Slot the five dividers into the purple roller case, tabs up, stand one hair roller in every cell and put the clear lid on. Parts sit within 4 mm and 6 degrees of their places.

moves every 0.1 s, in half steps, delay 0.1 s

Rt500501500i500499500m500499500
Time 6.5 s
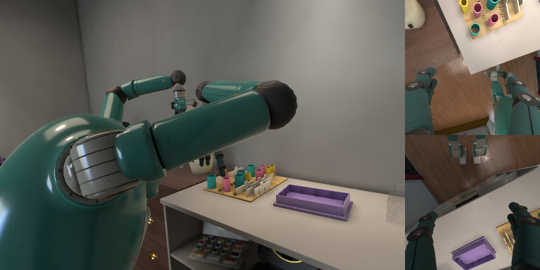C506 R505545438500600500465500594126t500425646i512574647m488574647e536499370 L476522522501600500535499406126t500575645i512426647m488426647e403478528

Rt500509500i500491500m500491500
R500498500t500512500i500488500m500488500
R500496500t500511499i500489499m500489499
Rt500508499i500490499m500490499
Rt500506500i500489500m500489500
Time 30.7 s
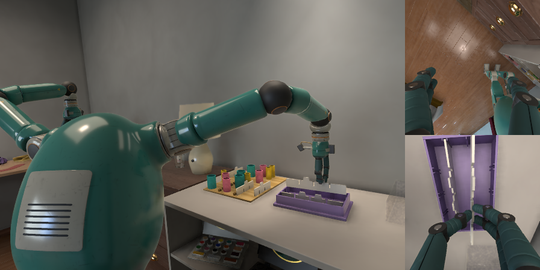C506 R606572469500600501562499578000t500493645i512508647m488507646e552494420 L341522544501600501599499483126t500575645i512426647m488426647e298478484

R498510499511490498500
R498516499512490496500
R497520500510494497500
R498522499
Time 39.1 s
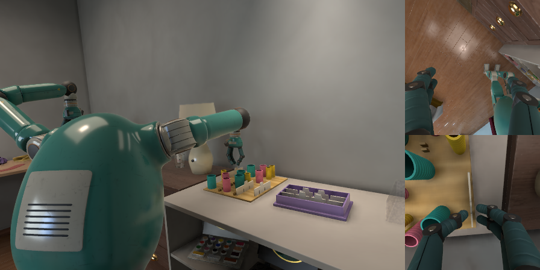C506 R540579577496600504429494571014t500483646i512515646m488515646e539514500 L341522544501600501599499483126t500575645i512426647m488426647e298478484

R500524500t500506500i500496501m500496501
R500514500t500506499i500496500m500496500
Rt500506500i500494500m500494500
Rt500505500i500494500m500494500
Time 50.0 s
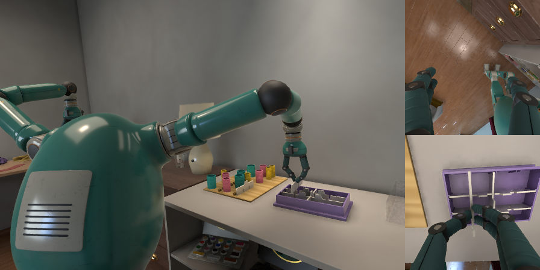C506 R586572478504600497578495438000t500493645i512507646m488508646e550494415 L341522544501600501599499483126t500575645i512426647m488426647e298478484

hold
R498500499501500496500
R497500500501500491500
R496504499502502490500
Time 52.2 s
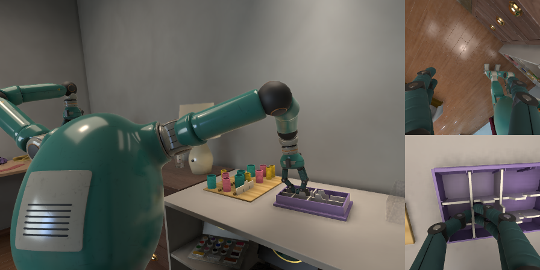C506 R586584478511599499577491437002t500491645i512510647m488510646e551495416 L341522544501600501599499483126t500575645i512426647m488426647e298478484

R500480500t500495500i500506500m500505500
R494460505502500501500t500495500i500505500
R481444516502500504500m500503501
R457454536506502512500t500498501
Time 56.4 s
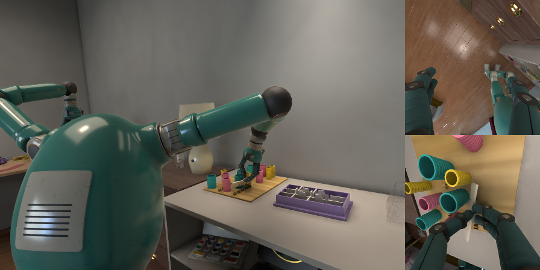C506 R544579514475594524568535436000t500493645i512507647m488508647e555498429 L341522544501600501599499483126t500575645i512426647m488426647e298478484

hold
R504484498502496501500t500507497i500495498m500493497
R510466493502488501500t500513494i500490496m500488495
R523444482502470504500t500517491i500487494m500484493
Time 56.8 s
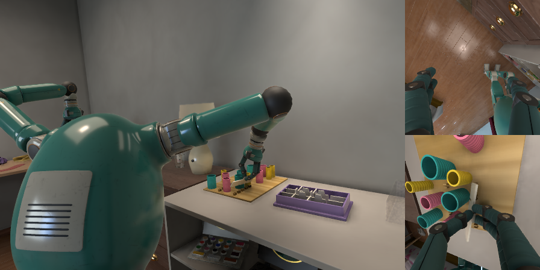C506 R545576513473593524570536439000t500494645i512506646m488508647e555497428 L341522544501600501599499483126t500575645i512426647m488426647e298478484

R534434473504450505500m500484492
R546450466507438505500t500517491i500487493m500483492
R549476461507430505500t500519490i500485492m500481490
R549494461507426505500t500521488i500483491m500479489
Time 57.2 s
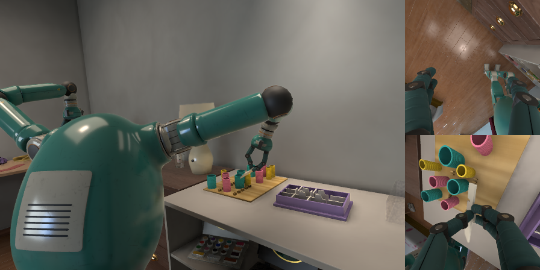C506 R553566506462591514588540475000t500495645i512506646m488508647e555498427 L341522544501600501599499483126t500575645i512426647m488426647e298478484

R549500461508426503500t500522487i500482490m500477488
R550502460509428501500
R550500460512428501500
R550500460512426501500m500477487
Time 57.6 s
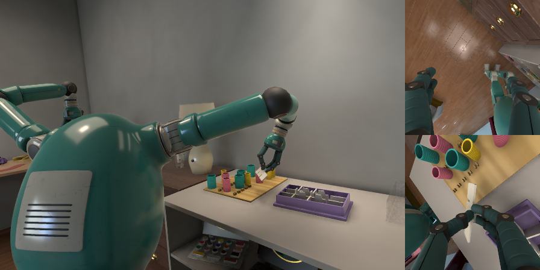C506 R564565497457590499587542526000t500495644i512506646m488508647e556498432 L341522544501600501599499483126t500575645i512426647m488426647e298478484

R549500461512426501500
R549500461513428499500
R548500460514428498500
R546500459517428497500
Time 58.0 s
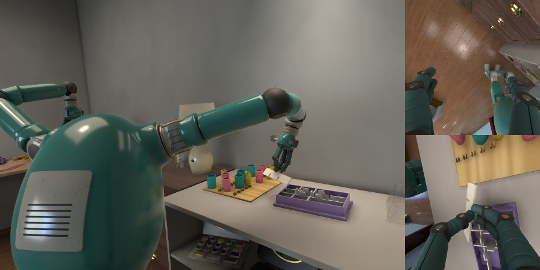C506 R575566488462591485561537570000t500496644i512506646m488509647e557498435 L341522544501600501599499483126t500575645i512426647m488426647e298478484

R548500460517428497500t500519489i500481490m500475486
R549500459517428497500e500508483
R549500459517428497500e498504479
R548498460518428495500e495502469
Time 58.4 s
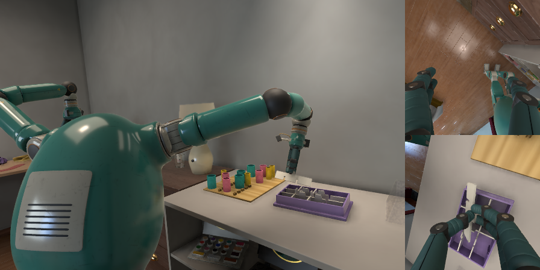C506 R587566478475595480510523597000t500496644i512505646m488509647e556499432 L341522544501600501599499483126t500575645i512426647m488426647e298478484

R547500457519430494500
R547500457522430493500
R547502455520430492500
R548506456520430492500
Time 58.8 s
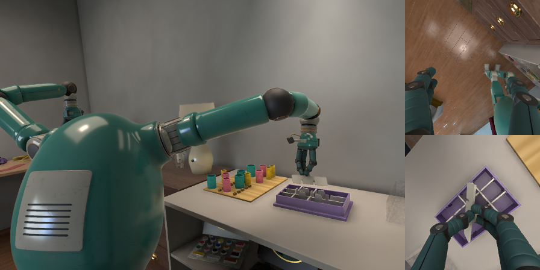C506 R598566469489598486461509592000t500496644i512505646m488509647e554499423 L341522544501600501599499483126t500575645i512426647m488426647e298478484

R547516457521430491500
R543526460521436491500
R537528465519444494500
R526522477513462495500t500519490i500481489m500474485
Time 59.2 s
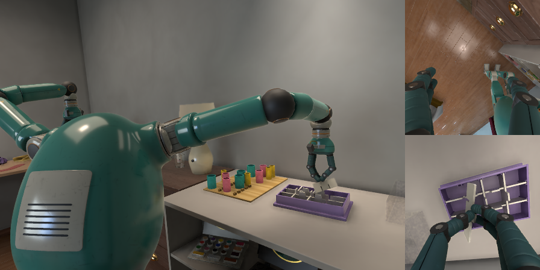C506 R606570462498600497428500570000t500496644i512505646m488509647e552501415 L341522544501600501599499483126t500575645i512426647m488426647e298478484

R515514489507480497500
R505506496503492500500
hold
hold
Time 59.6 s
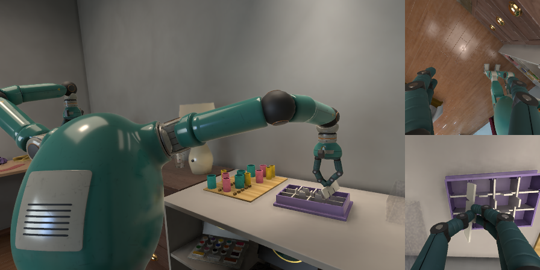C506 R608572461499600500422499563000t500496644i512505646m488509647e551501413 L341522544501600501599499483126t500575645i512426647m488426647e298478484

hold
R498500499500498497500
R498500496498492496500
R498500496497488498500
R497500498497488498500
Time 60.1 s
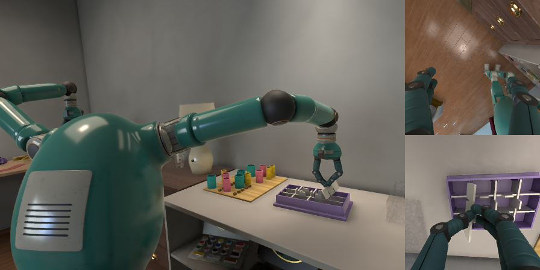C506 R608572460501600499419501559000t500496644i512505646m488509647e551501413 L341522544501600501599499483126t500575645i512426647m488426647e298478484

R497500498496488495500t500518490m500473484
R496500495496488495500e495506489
R496502495497490498500
R498506496498492499500
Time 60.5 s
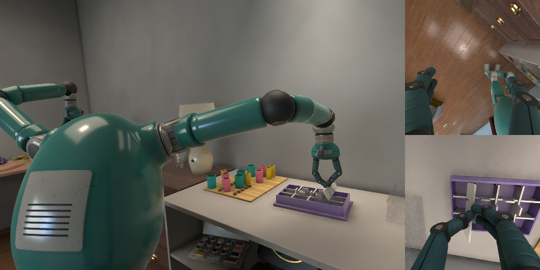C506 R607573459504600497414505551000t500496644i512505646m488509647e550502411 L341522544501600501599499483126t500575645i512426647m488426647e298478484

R498510499
R498512499498498499500
R500512500
R500510500
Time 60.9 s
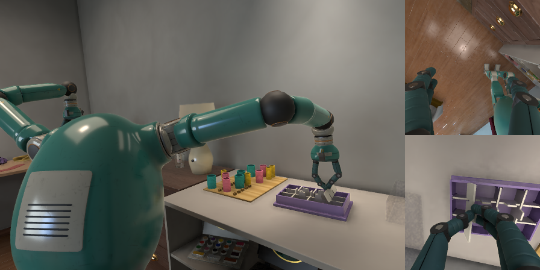C506 R607575459505600496413506549000t500496644i512505646m488509647e550502411 L341522544501600501599499483126t500575645i512426647m488426647e298478484

R500510500t500517491
R500510500
R500508500
hold
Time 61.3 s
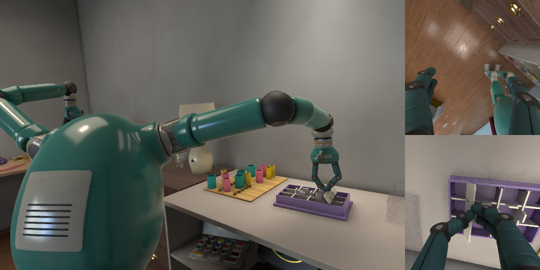C506 R607576459505600496413506549000t500496644i512505646m488509647e550502411 L340522544501600501599499483126t500575645i512426647m488426647e298478484

R503506500
hold
Rt500516492m500472483
hold
R501504498t500508496i500490495m500485493
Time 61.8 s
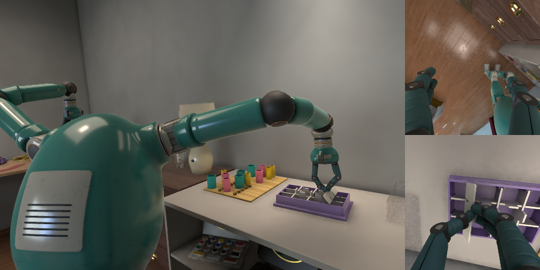C506 R607576459505600496413506549000t500496644i512505646m488509647e551502411 L340522544501600501599499483126t500575645i512426647m488426647e298478484

R500502500t500501500i500500501m500499500
Rt500499500i500502500m500501500
Rt500497500i500503500m500502499
R501500498502502501500t500495500i500504499m500502499
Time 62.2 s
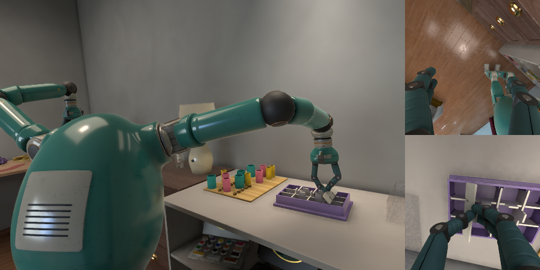C506 R607577460505600496413506549000t500495644i512507646m488513648e550502411 L341522544501600501599499483126t500575645i512426647m488426647e298478484

R503500500503506502500t500491501i500508500m500505499
R503500500507510505500t500491501i500508500
R503502502509516509500m500501499
R504504501507518510500t500497501i500502501m500499500
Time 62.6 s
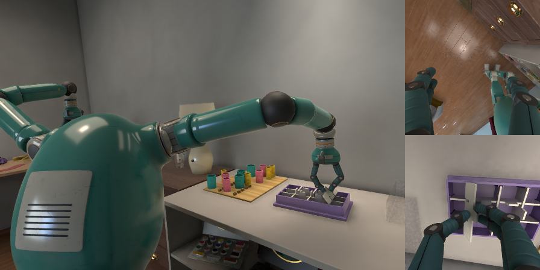C506 R607577460501600500417501556013t500485645i512515646m488517647e551502412 L341522544501600501599499483126t500575645i512426647m488426647e298478484

R504504501506516509500
R504504501505512506500t500504500i500496500m500495500
R502504501t500505500i500494500m500494500
R500504500502502501500t500505500m500494500
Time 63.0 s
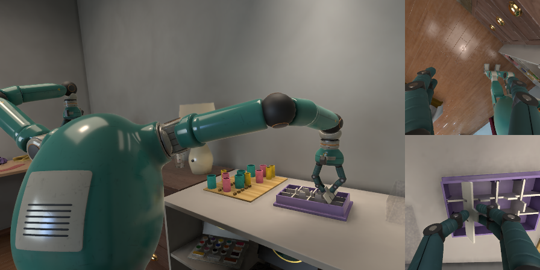C506 R608578460496600504423495563006t500488645i512511647m488512647e552503413 L341522544501600501599499483126t500575645i512426647m488426647e298478484

Rt500504500i500495500m500494500
Rt500499500i500494500m500497500
Rt500505498i500495498m500495498
R500504500t500515492i500489494m500488494
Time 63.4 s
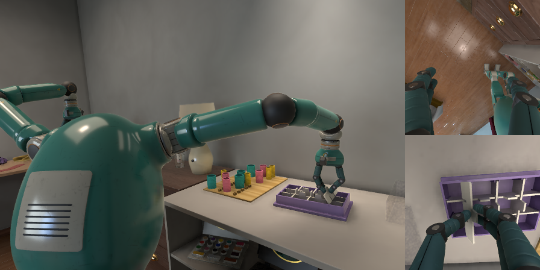C506 R608578460496600504423494563002t500489645i512508647m488509647e552503413 L341522544501600501599499483126t500575645i512426647m488426647e298478484

R500512500t500524487i500484491m500482491
R500518500t500525486i500482490m500481490
R500524500t500522487
R500530500t500520489i500480490
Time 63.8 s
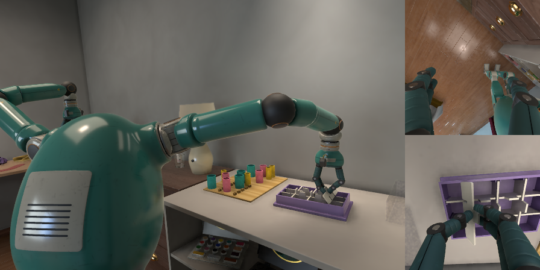C506 R608579460497600504423495563000t500494642i512510646m488510647e552503414 L340522544501600501599499483126t500575645i512426647m488426647e298478484

R500536500t500520489
R500540500
R498542499
R496542502t500514494
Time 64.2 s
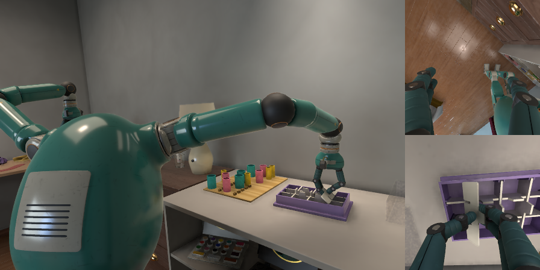C506 R608581459498600504423496563000t500499637i512514648m488514648e552503414 L340522544501600501599499483126t500575645i512426647m488426647e298478484

hold
hold
R496536502
R496532502
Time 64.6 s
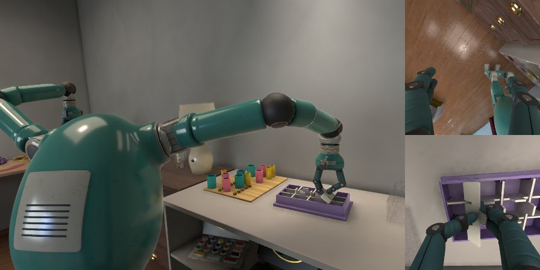C506 R609581459499600503423497563000t500499636i512514648m488515648e552503414 L340522544501600501599499483126t500575645i512426647m488426647e298478484

R496526502
R496520502
R499514502
R499510502
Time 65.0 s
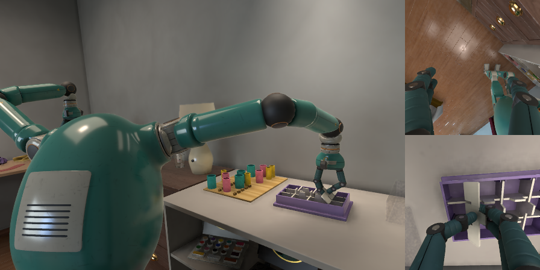C506 R609581459498600503423496563000t500499637i512512648m488513648e552503414 L340522544501600501599499483126t500575645i512426647m488426647e298478484

R499504502
R499500502
R500494500
R500490500
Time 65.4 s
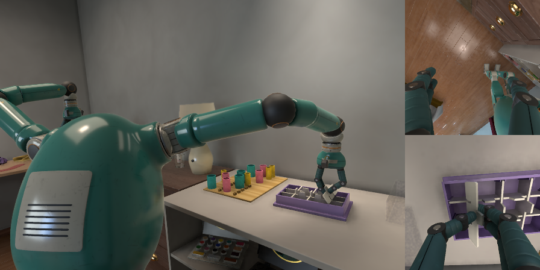C506 R609579459496600504423495563000t500499639i512511648m488511647e552503414 L341522544501600501599499483126t500575645i512426647m488426647e298478484

R502486497
R503484495
R504484498
R503484500
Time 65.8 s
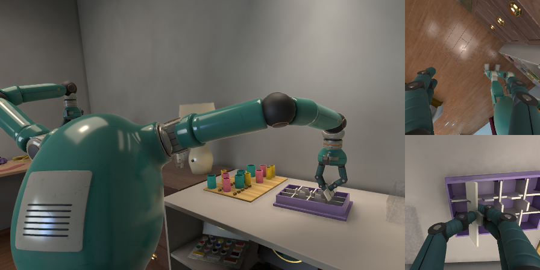C506 R610576458496600504423494563000t500499639i512511648m488511647e552503414 L341522544501600501599499483126t500575645i512426647m488426647e298478484

R501488498t500515492i500479489
R501494498
R500498500
hold
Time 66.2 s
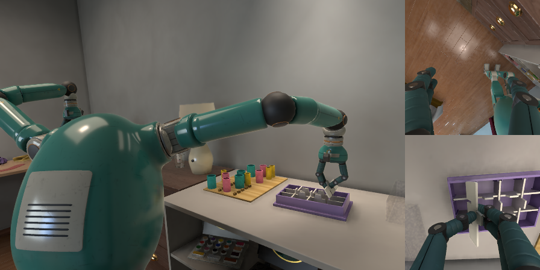C506 R610574458496600504423494563000t500499639i512511648m488511648e552502413 L341522544501600501599499483126t500575645i512426647m488426647e298478484

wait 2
Rt500510496i500483492m500483492
R499500502t500506498i500487494m500486494
R498500503t500503500i500489495m500489495
R495500504t500502500i500491496m500490496
R495500504t500501501i500492497m500492497
